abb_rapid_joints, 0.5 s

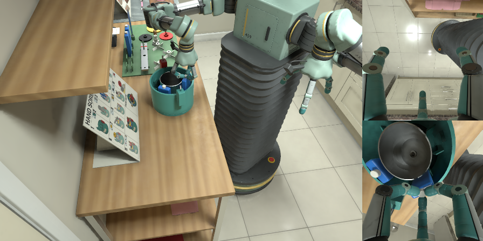R joints 84 30 -75 119 -137 131 71, 411 -105 1045, 0 -1 -100, -87 50 -1, 11, tips 0 -15 131, 12 6 130, -11 6 129. L joints 100 74 -57 133 -127 160 -92, 276 347 1188, 0 0 -100, 1 -100 0, 142, tips 0 82 147, 71 -41 147, -71 -41 147. Torso joints 421. Base. Camera 978 598 1780, -40 -53 -75, -78 62 -3
T_ROB_R: MoveAbsJ [83.8,29.7,-74.5,119.0,-136.8,131.3,70.5], vmax, fine, tool0;
T_ROB_R: g_MoveTo 11.0;
T_ROB_R: Set_thumb [0.0,-14.8,130.6];
T_ROB_R: Set_index [12.0,5.8,130.0];
T_ROB_R: Set_middle [-10.7,6.1,129.3];
T_ROB_L: MoveAbsJ [100.2,73.7,-57.3,133.2,-126.9,160.4,-91.7], vmax, fine, tool0;
T_ROB_L: g_MoveTo 142.1;
T_ROB_L: Set_thumb [0.0,82.1,146.8];
T_ROB_L: Set_index [71.1,-41.2,146.5];
T_ROB_L: Set_middle [-71.3,-41.1,146.7];
Set_torso [420.9];
Set_base [0.0,0.0,0.0];

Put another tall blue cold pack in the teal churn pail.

T_ROB_R: MoveAbsJ [82.1,29.8,-75.2,119.0,-137.7,130.3,71.3], vmax, fine, tool0;
T_ROB_R: g_MoveTo 0.0;
T_ROB_R: Set_thumb [0.0,2.2,116.5];
T_ROB_R: Set_index [-3.3,-7.6,114.8];
T_ROB_R: Set_middle [5.5,-7.4,110.4];
T_ROB_L: MoveAbsJ [100.3,73.7,-57.4,133.2,-127.0,160.4,-91.7], vmax, fine, tool0;
T_ROB_L: Set_thumb [0.0,82.2,147.0];
T_ROB_L: Set_index [71.1,-41.1,146.6];
T_ROB_L: Set_middle [-71.2,-41.0,146.8];
